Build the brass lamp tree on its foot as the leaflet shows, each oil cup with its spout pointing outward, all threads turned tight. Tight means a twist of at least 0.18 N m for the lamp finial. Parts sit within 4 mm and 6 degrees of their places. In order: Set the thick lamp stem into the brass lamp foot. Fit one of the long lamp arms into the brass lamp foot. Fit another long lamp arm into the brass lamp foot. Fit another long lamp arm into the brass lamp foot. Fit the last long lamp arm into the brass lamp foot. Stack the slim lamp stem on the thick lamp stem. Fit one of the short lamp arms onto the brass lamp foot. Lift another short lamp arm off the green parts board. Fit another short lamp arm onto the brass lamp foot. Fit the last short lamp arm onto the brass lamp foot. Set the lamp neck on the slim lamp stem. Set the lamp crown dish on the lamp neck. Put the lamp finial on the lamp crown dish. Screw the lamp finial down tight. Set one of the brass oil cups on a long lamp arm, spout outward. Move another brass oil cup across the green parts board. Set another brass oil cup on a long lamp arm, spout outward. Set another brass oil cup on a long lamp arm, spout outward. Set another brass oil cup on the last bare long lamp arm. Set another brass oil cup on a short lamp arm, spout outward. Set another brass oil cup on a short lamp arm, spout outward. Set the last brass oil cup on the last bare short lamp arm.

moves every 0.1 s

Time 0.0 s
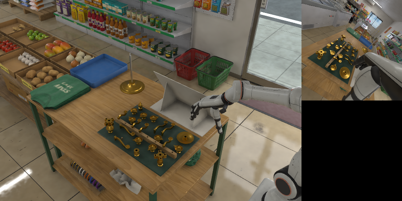C537 R567749527501600500426501568136t521485675i530648677m506649678r482650673l460647646e640649423

hold
Ri499500500m500498500
Ri497500500m500473498r500485502l500497502
Ri494500500m501437479r501441491l502469509
Ri493500499m502422446r502416458l509424494
Rm503444439r503429424l511413454
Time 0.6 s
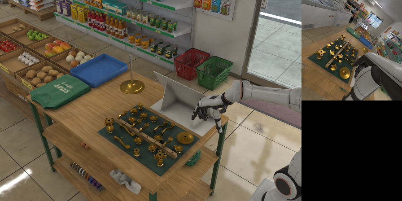C537 R567749527501600500426501568103t521484675i523646677m507573640r484574647l466589650e640649423

Rm502477456r501467433l506445432
R500500500m501495483r501494465l502484452
Rm500498491r501500492l499503479
Ri499501500m500500494r501500498l501501494
R501492500t500506501i499496500m500500495l501501495
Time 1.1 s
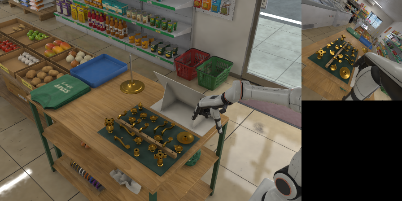C537 R567749527501600500426501568097t521484675i521644678m509562607r486557595l469555586e640649423

R501482500t500511501i500490500
R501471499t500513501i500488500
R500464499t500513500i500489500
R500465500t500512500i500488500
R500473500t500513500i500488500
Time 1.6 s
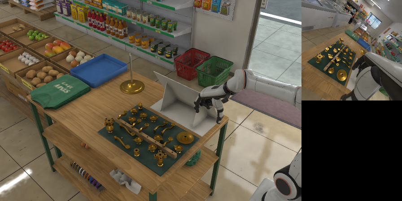C537 R567733528501600500427500568067t522504676i521624678m509562606r486557594l470555585e642650419

R500484500t500513500i500489500
R500493500t500512500i500488500
Rt500511500i500488500
Rt500510500i500488500
Rt500510500i500495500
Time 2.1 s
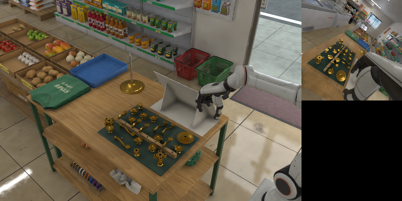C537 R567730527501600500426501568040t522522677i522606678m509562606r486557594l470555585e642650418

Rt500509500i500495500
Rt500502500i500494499m500500499r500501499l500500499
Ri500498500m500501500l501500500
R501496500t499500500i500499500e500496500
R501488500t500510499i500492499m500500498r500500498l501500498e500488500
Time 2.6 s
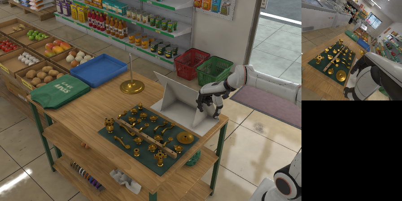C537 R567729528501600500426501568034t521527677i522603678m509562605r486557593l470555585e642649418

R500479500t500502500i499500500m500500501r500500501l500500501e500481500
R500474500t500501500m500500501r500500501l500500501e500479499
R501475500r500500501l500500501e500480499
R501477500i500501500e500480500
R500480500e500480500
